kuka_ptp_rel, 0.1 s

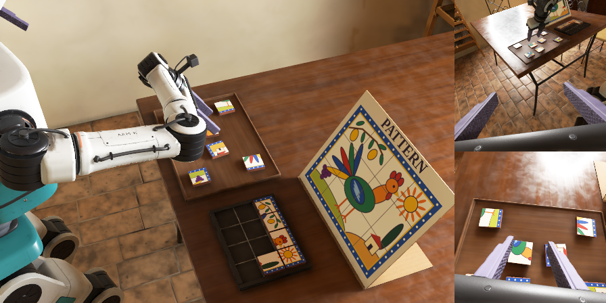R joints 76 20 -91 90 -137 89 99, 587 -117 68, 50 -25 -83, -44 -90 0, 66. L joints -42 39 74 128 -61 92 -51, 274 363 237, 52 -65 -55, -79 -61 -2, 128. Torso joints 316. Camera -107 -948 1066, 47 51 -72, 74 -67 0

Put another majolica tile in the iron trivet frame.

R: PTP_REL {A1 -0.65, A2 -0.82, A3 -0.34, A4 -1.26, A5 -0.56, A6 -0.67, A7 0.13}
L: PTP_REL {A1 0.01, A2 0.00, A3 -0.04, A4 -0.08, A5 -0.01, A6 0.01, A7 -0.06}
